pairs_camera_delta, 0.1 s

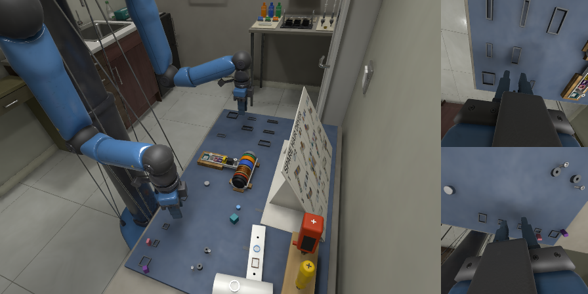R -133 192 750, 9 73 68, 8 68 -73, 30. L 98 -162 1073, 8 73 67, -36 65 -67, 22. Base. Camera 1566, -8 -73 -68

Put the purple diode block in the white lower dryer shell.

R: position x=-30 y=+39 z=-35 rotation rx=-1.4 ry=-4.1 rz=-3.5 | L: position x=+0 y=+0 z=+0 | base forward=+0 left=+0 turn_left=+0.0
